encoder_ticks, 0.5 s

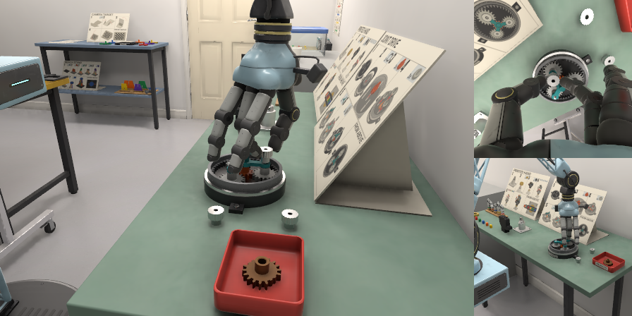R joints -32 39 -34 108 28 43 115, 687 42 91, -1 -2 -100, -68 -73 2, 25, tips 0 -25 175, 30 101 174, 0 23 177, -30 95 175. Torso joints 471. Camera 681 -533 313, -7 91 -40, 100 8 1
1687,2489,1661,3275,2367,2536,3362,25,0,-25,175,30,101,174,0,23,177,-30,95,175,471

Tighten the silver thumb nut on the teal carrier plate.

1795,2453,1801,3279,2253,2504,2914,29,0,-28,176,30,113,166,0,26,178,-30,111,167,471
